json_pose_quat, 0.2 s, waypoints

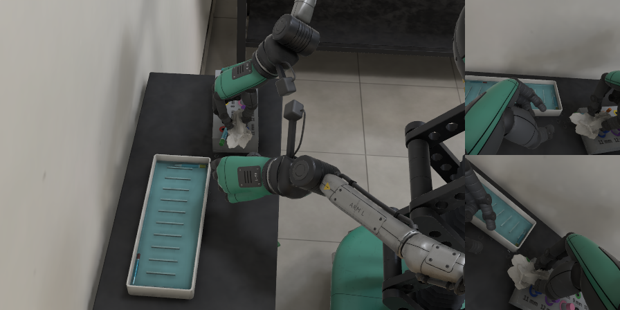R 495 47 81, 0 1 -100, 99 11 0, 8, tips 12 29 126, 24 53 126, 8 51 128, -10 43 56, -22 41 51. L 481 159 89, 19 -68 -71, -96 -27 1, 13, tips 15 -27 125, 15 -67 125, 6 -43 74, -10 -40 66, -21 -39 60. Base. Camera 385 897 960, 9 -65 -75, -99 -13 0
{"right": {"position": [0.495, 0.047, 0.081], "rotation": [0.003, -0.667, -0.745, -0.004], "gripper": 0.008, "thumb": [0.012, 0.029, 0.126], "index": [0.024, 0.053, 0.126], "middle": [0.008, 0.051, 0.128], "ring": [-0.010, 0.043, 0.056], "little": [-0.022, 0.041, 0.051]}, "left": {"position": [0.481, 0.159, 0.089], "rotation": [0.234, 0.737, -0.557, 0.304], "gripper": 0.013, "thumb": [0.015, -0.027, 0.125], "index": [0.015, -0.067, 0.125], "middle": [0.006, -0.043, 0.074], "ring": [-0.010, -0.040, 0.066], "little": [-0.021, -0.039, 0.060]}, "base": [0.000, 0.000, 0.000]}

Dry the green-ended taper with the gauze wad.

{"right": {"position": [0.495, 0.045, 0.089], "rotation": [0.004, -0.667, -0.745, -0.003], "gripper": 0.000, "thumb": [0.017, 0.050, 0.120], "index": [0.022, 0.044, 0.123], "middle": [0.006, 0.040, 0.122], "ring": [-0.010, 0.043, 0.057], "little": [-0.021, 0.042, 0.051]}, "left": {"thumb": [0.015, -0.027, 0.124]}}
